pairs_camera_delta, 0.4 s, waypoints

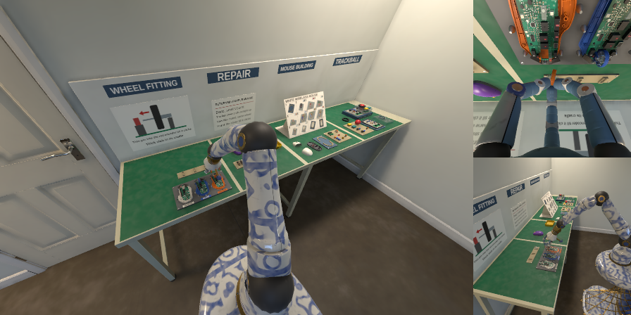R -148 62 911, -23 36 91, -97 -20 -17, 3, tips 0 -11 146, 8 6 145, -6 3 143. Base. Camera 1563, 0 -76 -66

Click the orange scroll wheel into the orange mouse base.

position x=+20 y=+8 z=-4 rotation rx=-0.4 ry=+0.1 rz=-0.1 grip=-3 thumb thumb_x=+0 thumb_y=+3 thumb_z=-2 index index_x=-4 index_y=-4 index_z=-2 middle middle_x=+1 middle_y=+0 middle_z=+0
